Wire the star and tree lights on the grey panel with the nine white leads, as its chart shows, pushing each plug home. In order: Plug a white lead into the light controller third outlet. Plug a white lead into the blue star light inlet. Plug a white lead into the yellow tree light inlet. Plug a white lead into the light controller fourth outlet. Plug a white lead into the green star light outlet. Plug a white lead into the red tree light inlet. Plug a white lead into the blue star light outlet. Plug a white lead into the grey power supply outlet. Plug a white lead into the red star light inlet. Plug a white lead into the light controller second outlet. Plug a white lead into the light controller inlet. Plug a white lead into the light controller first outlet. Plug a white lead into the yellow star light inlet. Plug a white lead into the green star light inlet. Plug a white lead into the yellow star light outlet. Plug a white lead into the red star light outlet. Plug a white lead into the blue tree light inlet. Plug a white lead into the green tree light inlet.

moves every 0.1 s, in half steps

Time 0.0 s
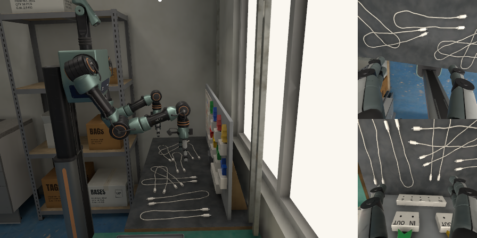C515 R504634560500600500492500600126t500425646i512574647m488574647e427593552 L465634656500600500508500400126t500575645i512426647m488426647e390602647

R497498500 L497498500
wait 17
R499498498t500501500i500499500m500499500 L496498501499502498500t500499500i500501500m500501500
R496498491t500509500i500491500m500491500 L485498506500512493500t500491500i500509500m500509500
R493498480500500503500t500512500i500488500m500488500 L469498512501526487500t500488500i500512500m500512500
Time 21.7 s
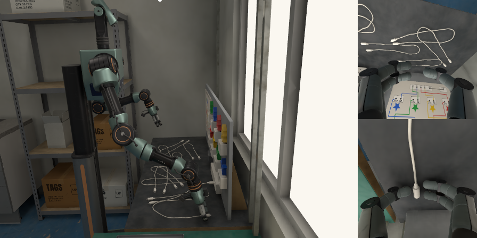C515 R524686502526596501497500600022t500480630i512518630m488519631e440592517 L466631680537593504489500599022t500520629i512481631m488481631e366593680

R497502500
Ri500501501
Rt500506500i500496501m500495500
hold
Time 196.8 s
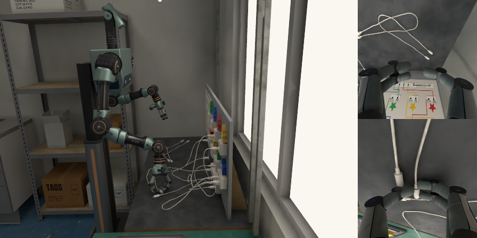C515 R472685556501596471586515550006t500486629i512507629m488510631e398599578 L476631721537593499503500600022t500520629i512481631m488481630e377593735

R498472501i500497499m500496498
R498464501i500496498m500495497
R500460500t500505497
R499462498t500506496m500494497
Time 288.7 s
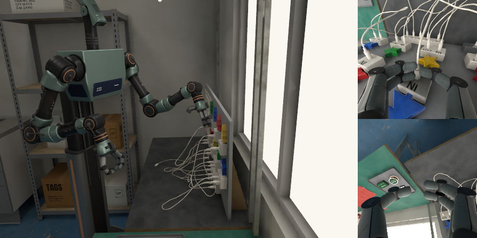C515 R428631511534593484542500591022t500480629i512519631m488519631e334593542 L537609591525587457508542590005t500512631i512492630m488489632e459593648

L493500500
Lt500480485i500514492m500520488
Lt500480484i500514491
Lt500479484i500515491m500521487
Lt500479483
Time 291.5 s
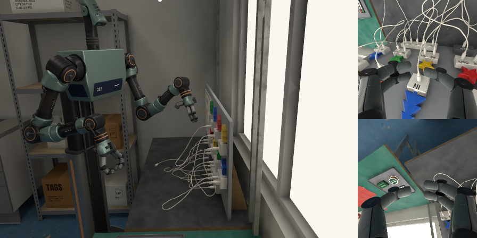C515 R428631511534593484542500591022t500480629i512519631m488519631e334593542 L520603595530588464517532593022t500520629i512481630m488481630e445599645

L415536549524518492500
L432558559525520494500
L444574560525520497500
L449586556524522500500
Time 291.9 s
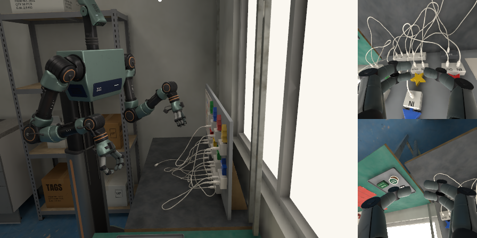C515 R428631511534593484542500591022t500480629i512519631m488519631e334593542 L505613607530592475531515594022t500520629i512481630m488481630e426602650

L455588547524518505500
L460588541524516510500
L467574533519512509500
L476552525512508503500
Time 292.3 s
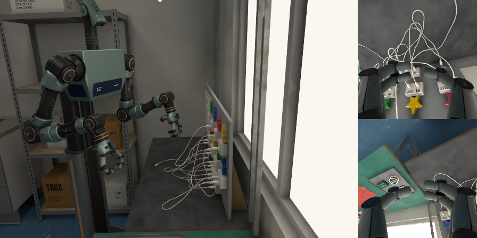C515 R428631511534593484542500591022t500480629i512519631m488519631e334593542 L497631615524596486542502591022t500520629i512481630m488481630e416602655

L486528515
hold
hold
hold
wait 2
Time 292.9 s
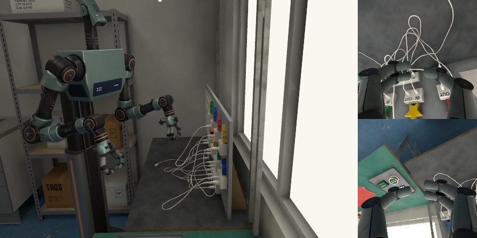C515 R428631511534593484542500591022t500480629i512519631m488519631e334593542 L495634617524597489543500590022t500520629i512481630m488481630e413602656

L500500500
hold
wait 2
B500499504
B501495515
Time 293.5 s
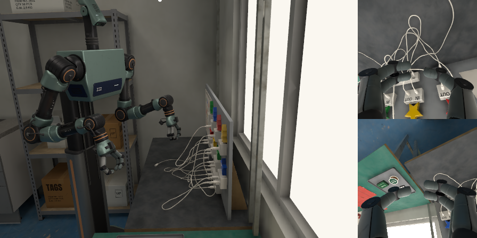C515 R428631511534593484542500591022t500480629i512519631m488519631e334593542 L495635617523597489543500590022t500520629i512481630m488481630e413602656

B503489531
L499498498 B505482547
B506478560
B507475570
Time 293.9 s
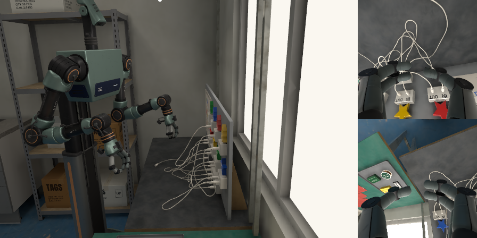C515 R438631511536593488531501595022t500480629i512519631m488519631e341593530 L492635625525596491532500595022t500520629i512481630m488481630e405602653

B507474573
B507473573
B506475568
B506479560
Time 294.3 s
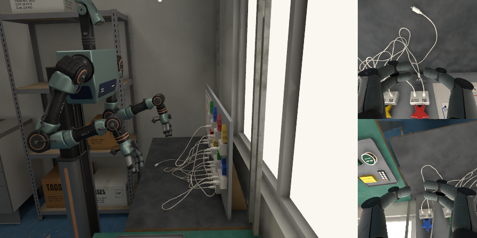C515 R455631513537593495511500599022t500480629i512519631m488519631e355593513 L484635636526597497512500599022t500520629i512481630m488481630e394602646

B505484546
B503490530
B501495514
hold
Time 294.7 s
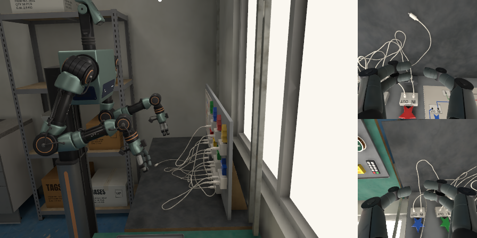C515 R463632516537593499501500600022t500480629i512519631m488519631e364593506 L480635640526597499502500600022t500520629i512481630m488481630e389602643

hold
hold
hold
hold
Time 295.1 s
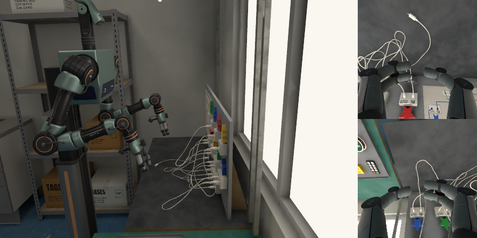C515 R462631516537593499502500600022t500480629i512519631m488519631e363593506 L480635641526597499502500600022t500520629i512481630m488481630e389602643

L481506508500484500500
L462512522500464500500
L446516531500446500500
L440518536500434500500
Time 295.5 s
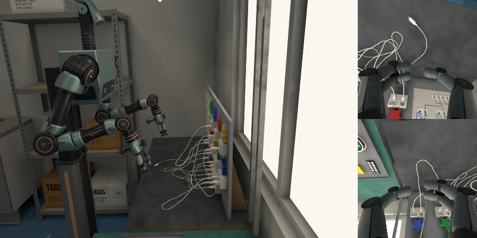C515 R462631516537593499502500600022t500480629i512519631m488519631e363593506 L474637644526597505481500598022t500520629i512481630m488481630e382601644

L440518533500428500500
L448516530502428499500
L453516527500426500500
L454516526500424500500
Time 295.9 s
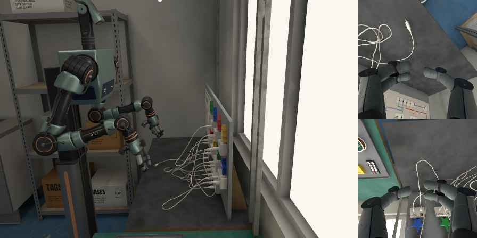C515 R462631516537593499502500600022t500480629i512519631m488519631e363593506 L463641651520597517435501576022t500520629i512481630m488481630e373598643

L459514525500426500500
L459514525501426502500
L460514526501428502500
L461514525500426500500
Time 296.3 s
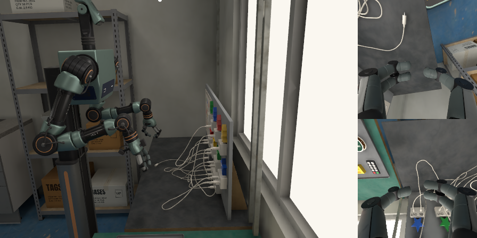C515 R462631516537593499502500600022t500480629i512519631m488519631e363593506 L454644656509597525406500533022t500520629i512481630m488481630e370597644

L463514524500426500500
L462514522500424500500
L462514522500426500500
L464516521500424500500
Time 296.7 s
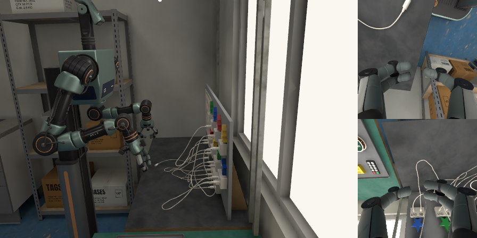C515 R462631516537593499502500600022t500480629i512519631m488519631e363593506 L447646661497596526401500488022t500520629i512481630m488481630e370596652

L467520516500426500500
L471526508500424500500
L485530493500426500500
L502530482500426500500
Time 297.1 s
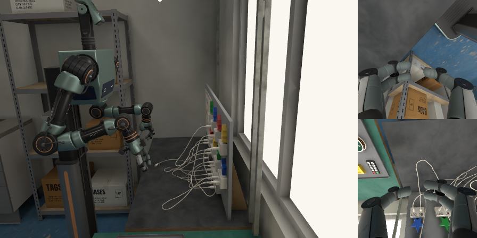C515 R462631516537593499502500600022t500480629i512519631m488519631e363593506 L440652663483596520424501434022t500520629i512481630m488481630e372596660

L516526471499426498500
L524522468500426500500
L527518466500426500500
L529518465500426500500
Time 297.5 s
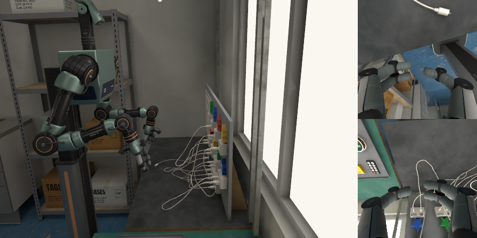C515 R462631516537593499502500600022t500480629i512519631m488519631e363593506 L445657656475596509468501405022t500520629i512481630m488481630e380599657

L528516467499426498500
L530516466499426498500
L531518465499424498500
L532520462500424500500
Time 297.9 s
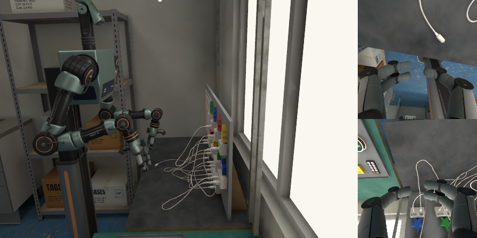C515 R462631516537593499502500600022t500480629i512519631m488519631e363593506 L450660650474597497513500401022t500520629i512481630m488481630e387600656

L532522459500426500500
L533524457500426500500
L532532459499426498500
L531538461500430497500
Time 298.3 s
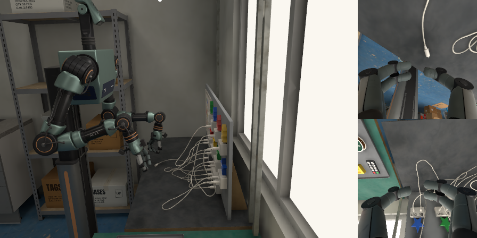C515 R462631516537593499502500600022t500480629i512519631m488519631e363593506 L458667640480596483566500425022t500520629i512481630m488481630e391601652

L523544471502442499500
L513542483500456500500
L504528495499474498500
hold
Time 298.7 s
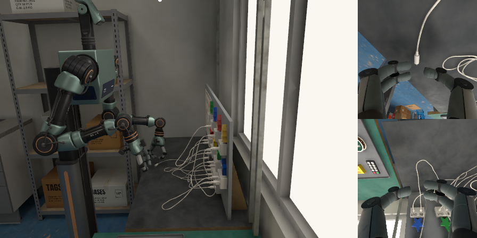C515 R462631516537593499502500600022t500480629i512519631m488519631e363593506 L462675636487597477587500450022t500520629i512481630m488481630e392602650

hold
hold
hold
hold
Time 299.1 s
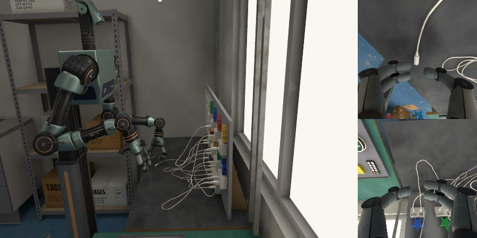C515 R462631516537593499502500600022t500480629i512519631m488519631e363593506 L462675636487597477587500451022t500520629i512481630m488481630e391602650

L497520502
L495540504
L495548504
L497540502
